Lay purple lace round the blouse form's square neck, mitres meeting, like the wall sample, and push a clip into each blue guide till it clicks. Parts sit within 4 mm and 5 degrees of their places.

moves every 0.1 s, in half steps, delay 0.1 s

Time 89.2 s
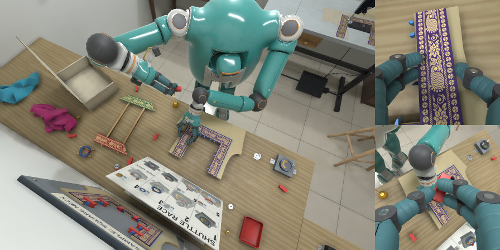C566 R493622341566574508544470415005t500488646i512507646m488513647e426627386 L503702323470579446421511561042t500530646i512474646m488469647e592679360

Lt500505500i500495500m500496500
Lm500498500
Lt500504500
L500500500
L507502495t500503500
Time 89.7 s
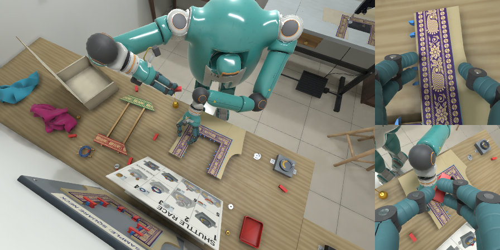C566 R493622341566574508544470415005t500488646i512507646m488513647e426627386 L503702323470579446421511561051t500535646i512469646m488465647e592680360

L515502491
L519502490
L517504490t500499500
L515504491
L515504491t500497500
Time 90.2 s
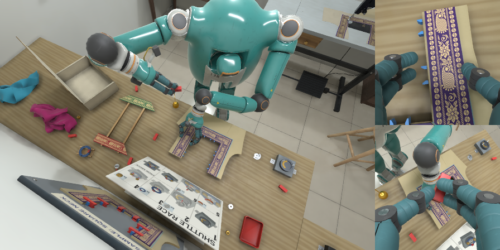C566 R493622341566574508544470415005t500488646i512507646m488513647e426627386 L507702322469579446421511561054t500538646i512469646m488465647e595680360

hold
Lt500496500
hold
Lt500495500
L502502498
L498500500t500496499e495492493
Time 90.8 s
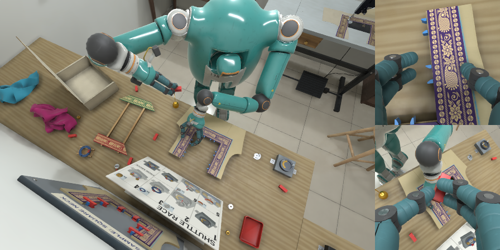C566 R493622341566574508544470415005t500488646i512507646m488513647e426627386 L508702321469579447421510561053t500537646i512469646m488465647e596681359

L492492503t500496499
L492472503
L498454500t500499500i500498500
L511448495498496498500t500501501
L525454486498492498500t500497500i500504500m500505499
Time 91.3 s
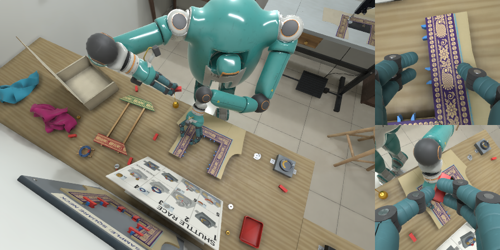C566 R493622341566574508544470415005t500488646i512507646m488513647e426627386 L507697321470579446421511561049t500533645i512468646m488465647e594678358

L549464474498484498500t500489500i500511500m500513499e520486484
L572472463498478498500e534490481
L585478456498474496500t500498500i500501500m500501500e540494484
L589486452498472496500t500497500i500503500m500502500e541498488
L589490450496472496500t500499500i500501500e543498490
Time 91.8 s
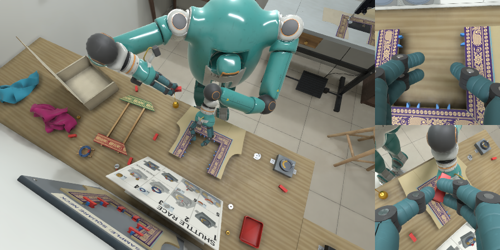C566 R493622341566574508544470415005t500488646i512507646m488513647e426627386 L522687314481579441413514547031t500524645i512477647m488476646e600675353

L591494450498472496500t500495499i500504499m500504499e545498492
L591496450499472494500t500497499e545496492
L591496452499472494500t500500501i500501500m500499500e543496494
L591498452498472496500t500499500i500502500m500501500e543496496
L591500452498472496500t500500501i500501501m500501501e543494496
